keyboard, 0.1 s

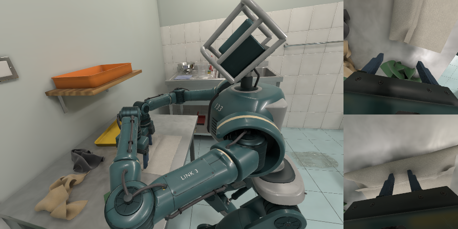R -171 480 679, 0 100 -1, 28 1 96, 36. L -195 422 495, -17 98 5, 95 17 -27, 90. Base. Camera 1330, -4 42 91, 99 10 0

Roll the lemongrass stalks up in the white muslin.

R> d2 s1
